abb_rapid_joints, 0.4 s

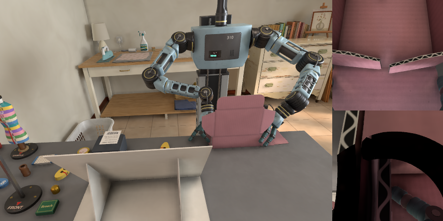R joints 47 42 -79 110 14 -70 -13, 518 -130 781, 66 0 -75, 0 100 0, 112, tips 19 -92 115, 19 95 113, -19 9 126, -19 -13 128. L joints 55 46 -79 88 108 -49 22, 478 88 780, 2 -69 -72, -100 -1 -1, 112, tips 18 74 127, 19 -80 124, -19 -74 125, -19 70 127. Torso joints 658. Base. Camera 1236 -294 1332, -88 -3 -47, 0 100 -6
T_ROB_R: MoveAbsJ [47.1,41.8,-79.1,109.9,14.1,-69.9,-12.9], vmax, fine, tool0;
T_ROB_R: g_MoveTo 111.7;
T_ROB_R: Set_thumb [18.6,-92.1,115.0];
T_ROB_R: Set_index [18.6,95.0,112.5];
T_ROB_R: Set_middle [-18.6,8.9,126.2];
T_ROB_R: Set_ring [-18.6,-12.5,128.0];
T_ROB_L: MoveAbsJ [54.9,46.5,-78.9,87.7,108.1,-49.3,21.9], vmax, fine, tool0;
T_ROB_L: g_MoveTo 111.7;
T_ROB_L: Set_thumb [17.6,73.5,127.4];
T_ROB_L: Set_index [18.6,-79.5,123.9];
T_ROB_L: Set_middle [-18.6,-73.8,125.3];
T_ROB_L: Set_ring [-18.6,69.6,127.4];
Set_torso [657.5];
Set_base [0.0,0.0,0.0];

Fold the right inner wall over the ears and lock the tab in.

T_ROB_R: MoveAbsJ [47.7,42.0,-78.3,110.4,17.3,-71.2,-14.2], vmax, fine, tool0;
T_ROB_R: Set_thumb [18.7,-92.1,115.1];
T_ROB_R: Set_index [18.6,95.4,112.1];
T_ROB_R: Set_middle [-18.6,4.7,124.2];
T_ROB_R: Set_ring [-18.6,-7.2,125.9];
T_ROB_L: MoveAbsJ [54.7,46.0,-79.0,86.8,108.3,-49.7,21.4], vmax, fine, tool0;
T_ROB_L: g_MoveTo 111.6;
T_ROB_L: Set_thumb [18.5,70.8,129.3];
T_ROB_L: Set_index [19.6,-69.8,129.0];
T_ROB_L: Set_middle [-19.6,-68.3,127.9];
T_ROB_L: Set_ring [-18.6,61.9,130.4];
Set_base [-0.1,-0.1,0.0];
